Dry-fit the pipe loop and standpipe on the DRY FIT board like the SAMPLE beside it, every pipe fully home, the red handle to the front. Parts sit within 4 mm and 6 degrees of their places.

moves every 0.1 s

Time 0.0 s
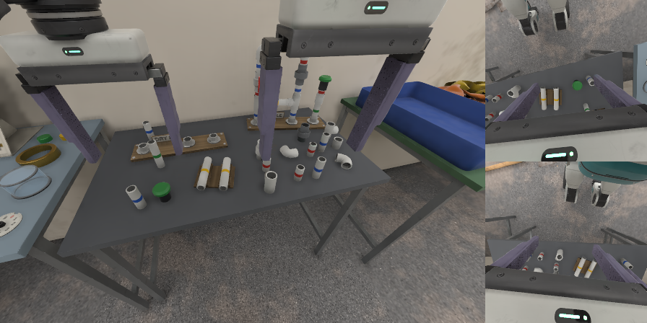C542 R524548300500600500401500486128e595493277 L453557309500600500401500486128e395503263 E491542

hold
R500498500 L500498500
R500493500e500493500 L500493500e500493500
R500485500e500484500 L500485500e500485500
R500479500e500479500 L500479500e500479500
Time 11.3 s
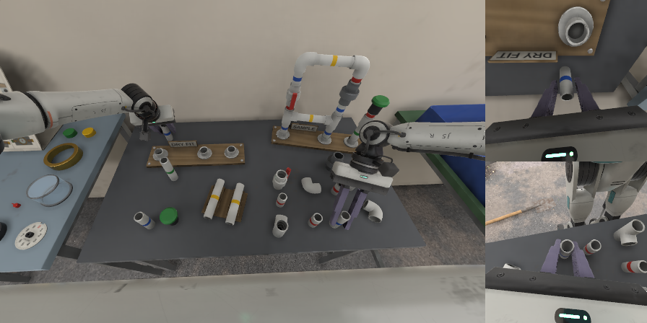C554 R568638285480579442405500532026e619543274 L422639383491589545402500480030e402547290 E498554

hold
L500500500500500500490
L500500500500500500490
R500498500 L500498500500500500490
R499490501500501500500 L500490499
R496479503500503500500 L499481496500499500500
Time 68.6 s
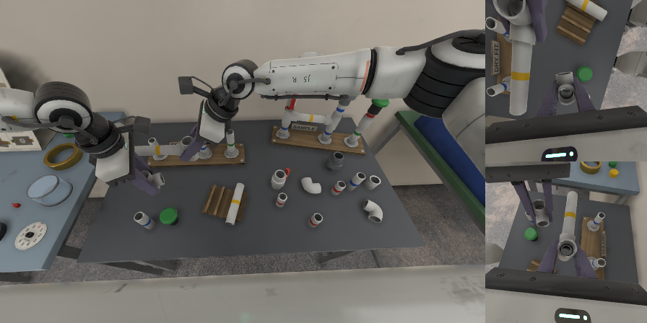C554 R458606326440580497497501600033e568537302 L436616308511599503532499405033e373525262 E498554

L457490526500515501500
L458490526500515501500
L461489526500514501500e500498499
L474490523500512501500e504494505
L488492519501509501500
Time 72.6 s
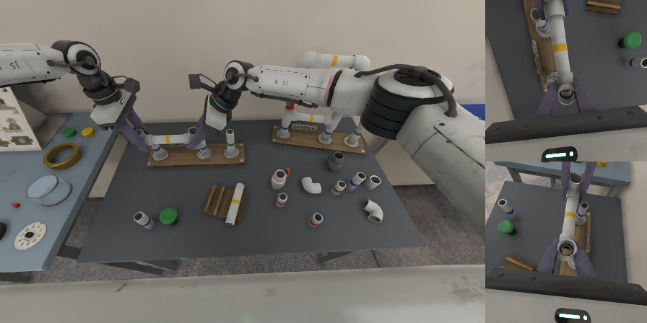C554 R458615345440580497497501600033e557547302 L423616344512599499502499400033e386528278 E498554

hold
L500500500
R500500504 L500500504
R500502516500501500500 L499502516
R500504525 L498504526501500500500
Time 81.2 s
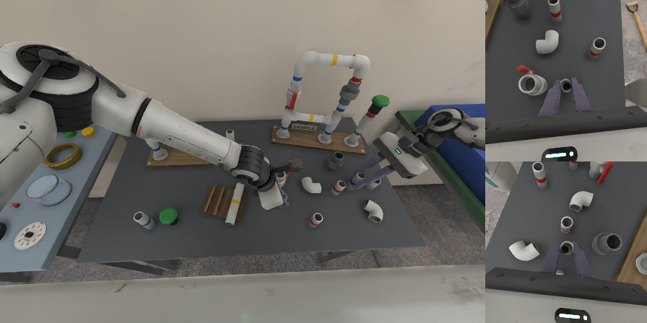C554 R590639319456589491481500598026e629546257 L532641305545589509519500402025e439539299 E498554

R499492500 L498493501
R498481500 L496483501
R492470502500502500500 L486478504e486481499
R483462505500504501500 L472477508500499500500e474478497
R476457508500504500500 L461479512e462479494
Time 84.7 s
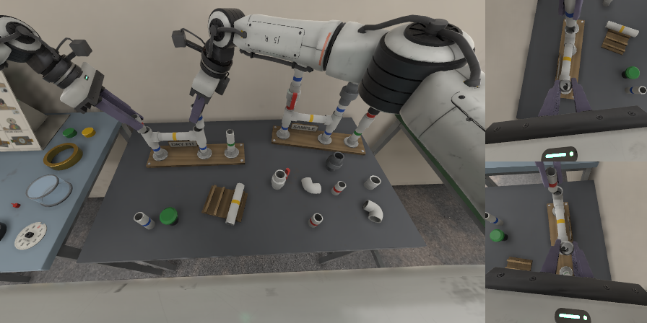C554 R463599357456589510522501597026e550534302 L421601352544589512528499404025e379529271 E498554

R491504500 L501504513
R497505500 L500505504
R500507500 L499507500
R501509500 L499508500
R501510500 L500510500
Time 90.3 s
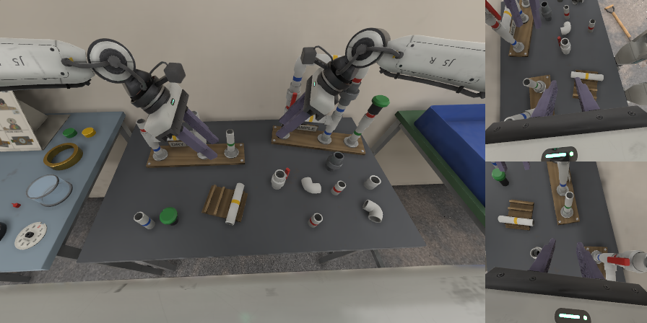C554 R531604347456589513528500596049e609535284 L483600323553585500499500400042e388523279 E498554

R551512494500501500500 L545514478500506497500e521503518
R551512494500502500500 L545515478500506497500
R551512493 L545515478500506498500
R551511494 L545515478500506498500
R552512494499501499500e517503477 L545514478500506498500
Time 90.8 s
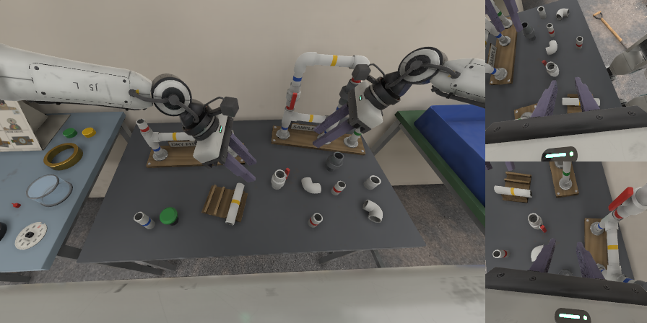C554 R560610343456589514530500595049e622539269 L508608311556583493487500401042e403525290 E498554

R551513494499502499500e514501478 L545514479500506498500
R550515495e511504480 L545515479500506498500
R546518495500501500500e509505484 L545515478499506497500
R534522496 L544515478499506497500
R521522498 L544516478500506498500
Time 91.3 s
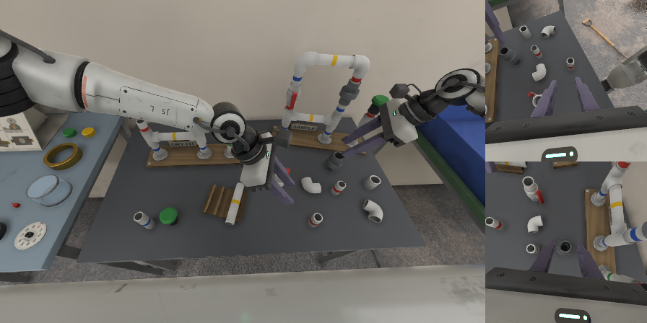C554 R583620340456589514532500595049e628541260 L533616298558580485476500403042e424531298 E498554

R509514500 L543518479500506498500e542512506
L540520481500505498500e540516504
R500500500e500499499 L532521485500504498500
Re500501500 L522520490500503498500
L511513495
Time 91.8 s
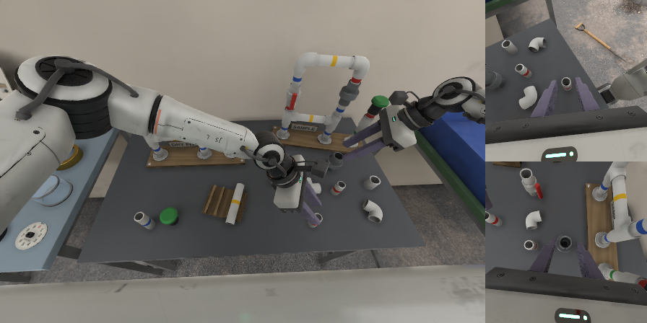C554 R584623340457589514532500595049e628542259 L551628289558579480467500405042e443542299 E498554

hold
hold
L499500501
hold
hold
R496513500
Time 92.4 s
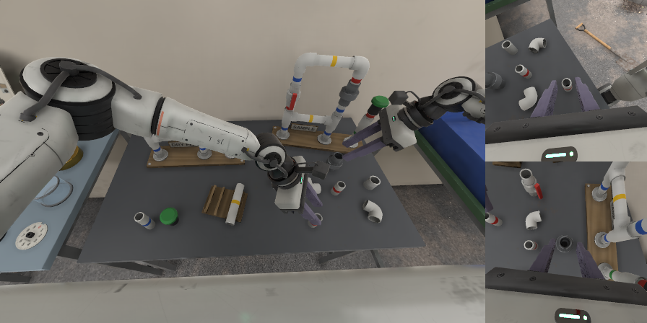C554 R584623340457589514532500595049e628542260 L551628290559579480468500405042e444542299 E498554

R492525501
R492526502
R495519502
R498511500
R500504500500501500500
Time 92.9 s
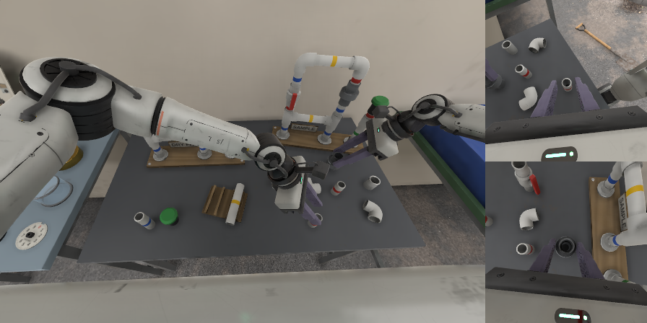C554 R581634341457589514532500595049e626546263 L551628290559579480468500405042e444542299 E498554

hold
hold
R500499500500500500460
R500499500500500500460
R500500500500500500460
hold
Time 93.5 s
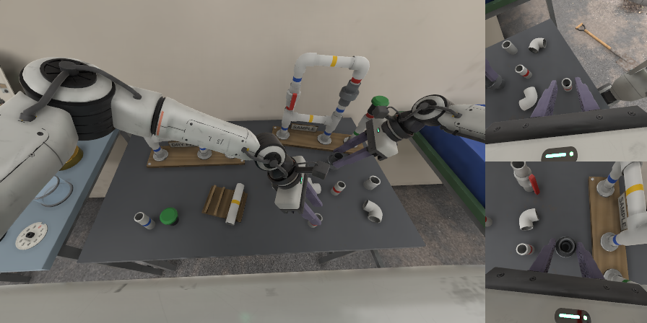C554 R581634341457589515532500595049e626546263 L551628290559579480468500405042e444542299 E498554

R500500500500500500460
R500500500500500500490
R500500500500500500490
R500500500500500500490
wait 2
R500498500
R499490500
R495481501
R483475502500501500500
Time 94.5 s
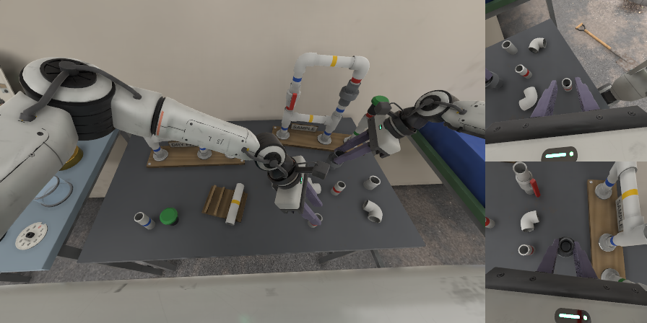C554 R580630341457589515533500595033e626545262 L551628290559579480468500405042e444542299 E498554

R471473504
R462473505500501500500
R457475506500502500500
R455477506500502500500e489489518
R454478506500502501500e487489520
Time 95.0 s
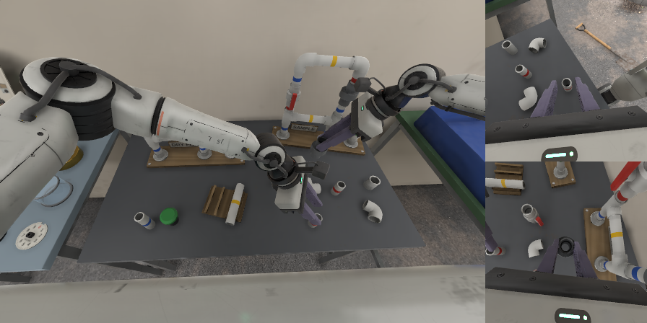C554 R560616344458589516536500593033e623540268 L551628290559579480468500405042e444543299 E498554

R454479506500502501500e484490521
R454479506500502501500
R454479506500502500500
R454479506500502500500
R454479507
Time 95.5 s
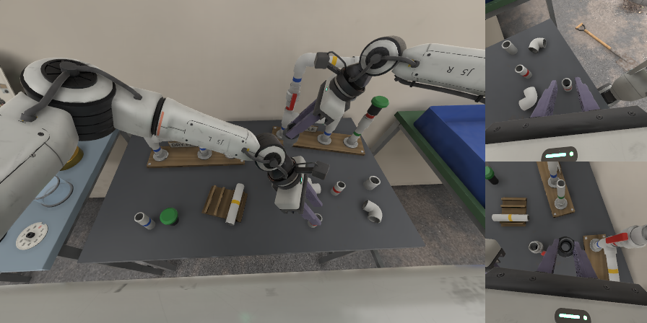C554 R534604348458589517539501592033e612534281 L551628290559579480468500405042e444543299 E498554

R454478507500502501500e472486522
R454479506
R454479506501502500500
R454479506501502500500 L500500500
R455479506500502501500
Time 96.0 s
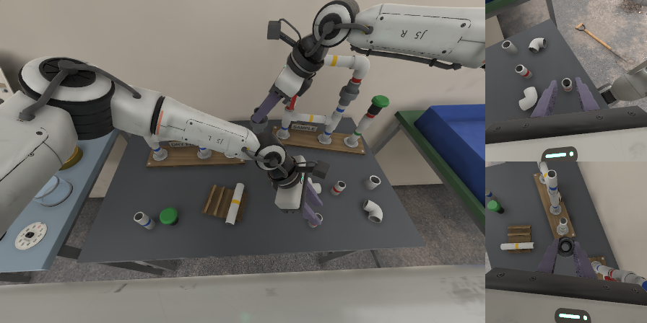C554 R508592351459589519542500591033e595527293 L551628290559579480468500405042e444542299 E498554

R455479506500502501500
R454479506500502500500
R454479506500502500500
R456480506501502500500
R463483506501502501500
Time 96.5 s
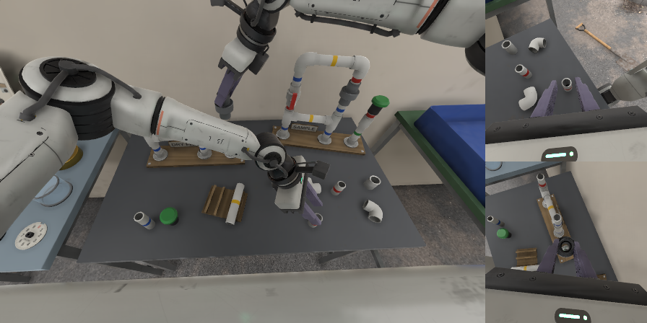C554 R483581355460589520546501589033e573521299 L551628290559579480468500405042e444542299 E498554

R472486504
R484492502
R495497501500501500500
hold
R501500500500500500500
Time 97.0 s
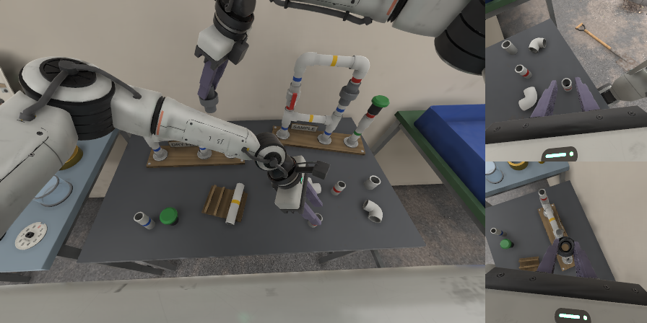C554 R475577356460589521548501588033e565520300 L551628290559579480468500405042e444542299 E498554

R498501500 L500502500
R483502500e483497500 L503510499
R469502500e469498500 L507518498
R468503500501500499500 L508522497
R476504500 L507523497
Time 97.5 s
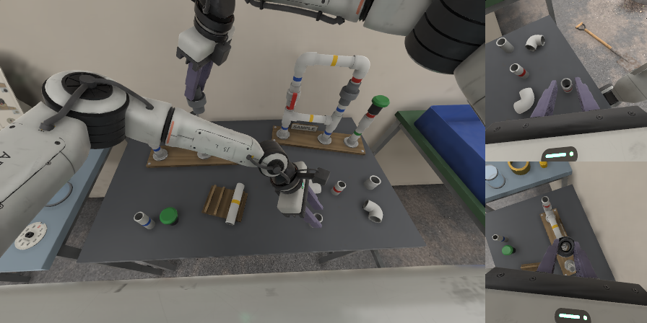C554 R465578356460589521547501588033e554520300 L553634289559578480468500405042e447547298 E498554

R488505500 L506519498
R496505500 L505513499
R500506500 L503506499
R500508500 L501502500
R501510501
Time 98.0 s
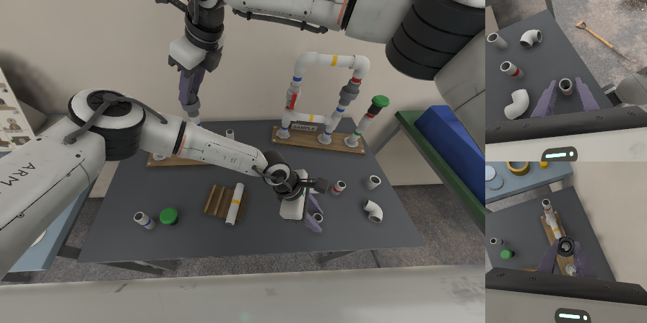C554 R462581357460589521547500588033e551522301 L555641288559578480468500405042e450552297 E498554

R501511500
R500513500
R500514500
R500512500
R501515499
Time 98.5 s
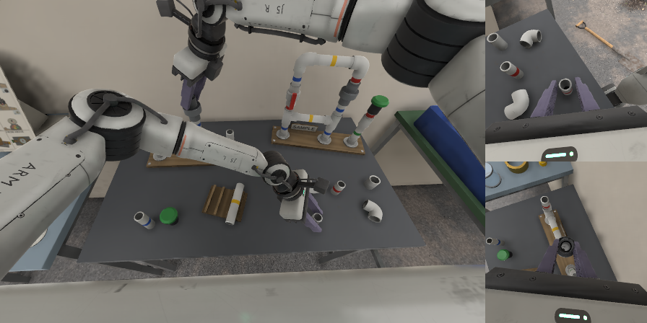C554 R461586357459589522547500588033e552524302 L555641288559579480468500405042e450552298 E498554

hold
R501514500
R501509500
R501504499
R501503499
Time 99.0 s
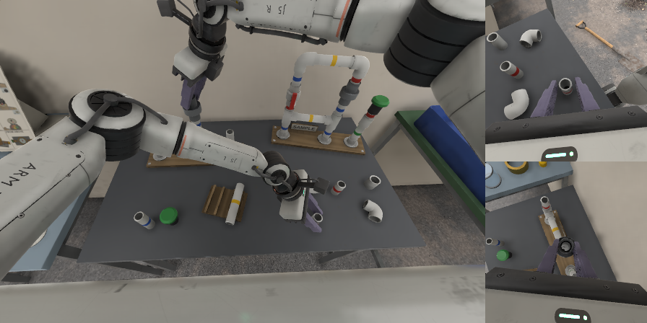C554 R462585357459589522547500588033e552524301 L555641288559579480468500405042e450552297 E498554

hold
hold
hold
R501502499499500499516 L500500500500500500460
R501503499 L500500500500500500460
L500500500500500500460
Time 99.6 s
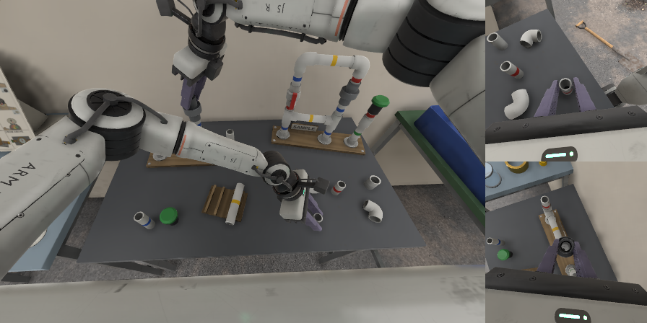C554 R462585357460589521547500588033e552524301 L555641288559579480468500405026e450552297 E498554

L500500500500500500466
hold
hold
hold
R500499500
R500498501
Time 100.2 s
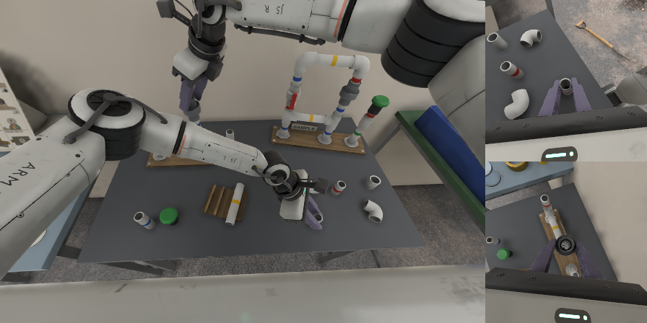C554 R462586357460589521547501588049e552524301 L555641288559579480468500405025e450552297 E498554

R499497501
hold
R502492499 L499494500
R505481498 L497483501
R517480494500499499500 L490474505500499500500
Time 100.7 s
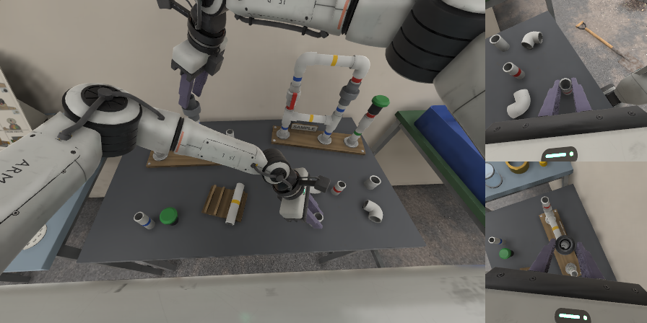C554 R463581356460589521547500588049e552522301 L555637288559579480468500405025e449549298 E498554

R535489490499499498500 L479468509500497500500e479470505
R547500490498499497500 L470466513500496500500e468468504
R551510489498498496500 L464467514499496501500e461471500
R551515488498498496500 L461468516499496500500
R551518488498498496500 L460470516499496500500
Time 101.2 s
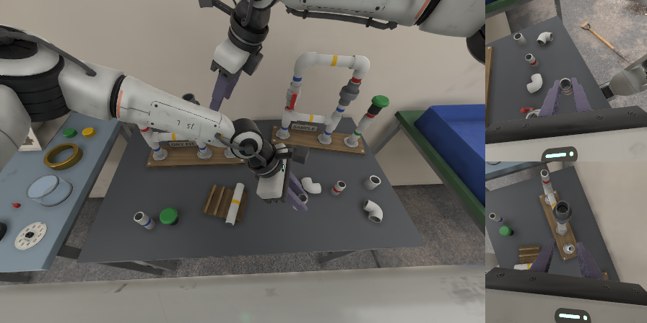C554 R487582350465592518545500589049e575519299 L538619296560579485475500403025e431533299 E498554

R551518489498498496500 L460470518499496500500
R550519489497499496500 L461470521500496500500
R550519489497499496500 L462472524500496501500
R551518489498498496500e535504484 L463473527499496501500
R551518489498498496500e534504482 L464473529499496500500
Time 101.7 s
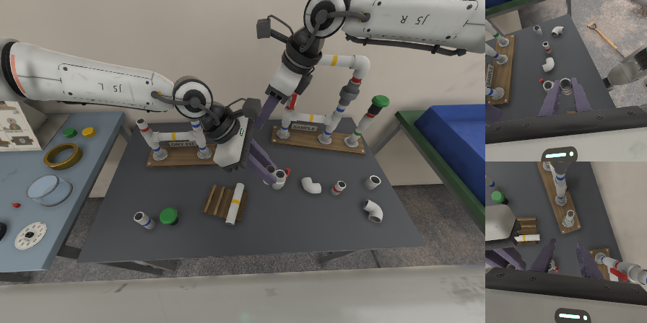C554 R515592344470594514542500591049e596522291 L517603308561579490483500401025e408527292 E498554

R550518489498498496500e532507481 L465473531500496500500
R550518489498498496500e530508480 L467474534500496500500
R550518489498499496500e528507479 L469475535500496500500
R550518489498499496500 L469476536500496500500
R551518488498498496500 L469476537500495501500
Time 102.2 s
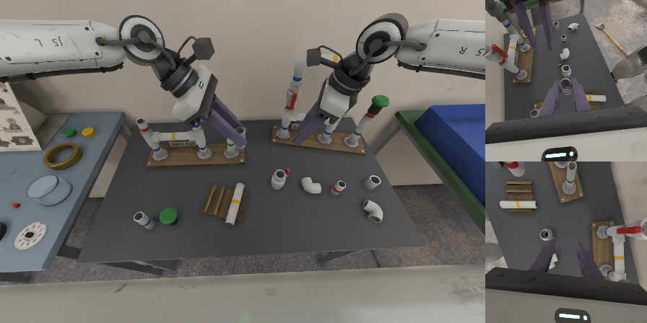C554 R543602337476597510540500592049e613527279 L498588327562578494491500400025e397525286 E498554

R551518489498498496500 L470476538500495501500
R550518489498499496500 L471477537500496500500
R550518489498499496500 L471477537500496500500e504494501
R550518489499498496500 L471477537500495500500e507492503
R551518489499498496500 L474479534500496500500
